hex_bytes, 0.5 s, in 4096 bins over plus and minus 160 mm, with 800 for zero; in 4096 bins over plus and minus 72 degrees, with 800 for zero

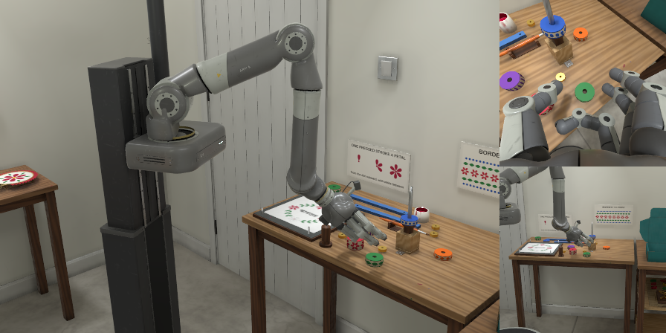R 342 755 1514, 74 67 2, 2 0 -100, 72, tips 0 -49 175, 30 55 178, 0 47 178, -30 -25 119. Base. Camera 853, -1 33 94, 100 3 0

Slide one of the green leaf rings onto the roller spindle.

77E8617D38018337F586E800800800800800800800800800800800800800800800
